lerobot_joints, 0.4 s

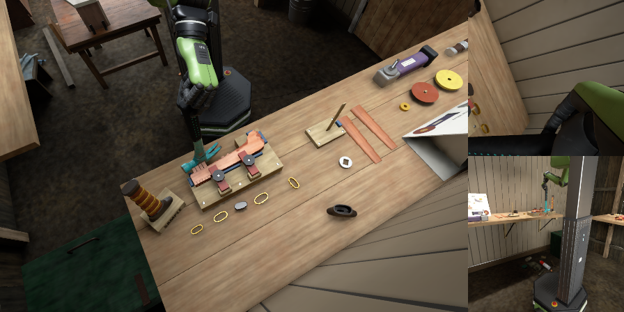R joints 34 31 79 -72 -17, 622 -499 1164, -4 -59 -80, 100 -6 0, 11, tips 18 28 124, 17 63 125, 7 45 63, -10 43 56. Torso joints 918. Base. Camera 944 -646 1623, -33 28 -90, 66 75 -1
{"j1.pos": 34.0, "j2.pos": 31.1, "j3.pos": 79.2, "j4.pos": -72.4, "j5.pos": -17.0, "grip.pos": 12, "thumb_x.pos": 17.8, "thumb_y.pos": 27.7, "thumb_z.pos": 124.2, "index_x.pos": 17.3, "index_y.pos": 62.9, "index_z.pos": 125.5, "middle_x.pos": 6.6, "middle_y.pos": 45.1, "middle_z.pos": 63.2, "ring_x.pos": -9.8, "ring_y.pos": 43.3, "ring_z.pos": 55.9, "t1.pos": 918.2, "forward.pos": 0.0, "left.pos": 0.0, "turn_left.pos": 0.0}

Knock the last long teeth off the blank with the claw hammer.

{"j1.pos": 33.7, "j2.pos": 30.8, "j3.pos": 80.9, "j4.pos": -73.8, "j5.pos": -16.5, "grip.pos": 0, "thumb_x.pos": 19.5, "thumb_y.pos": 56.2, "thumb_z.pos": 113.4, "index_x.pos": 20.1, "index_y.pos": 35.8, "index_z.pos": 113.3, "middle_x.pos": 6.6, "middle_y.pos": 45.2, "middle_z.pos": 63.2, "ring_x.pos": -9.8, "ring_y.pos": 43.4, "ring_z.pos": 55.9, "t1.pos": 918.4, "forward.pos": 0.0, "left.pos": 0.0, "turn_left.pos": 0.0}
